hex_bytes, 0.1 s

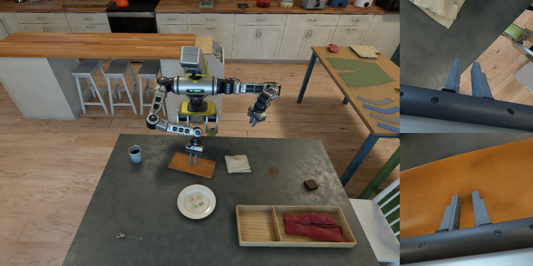R -59 1192 1001, -16 84 -52, -96 0 29, 21. L 317 948 1110, -15 98 14, -46 -19 87, 18. Base. Camera 1210, -1 68 73, 100 1 0

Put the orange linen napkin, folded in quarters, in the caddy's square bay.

800800800800800800D71800800800800800800D6E800800800
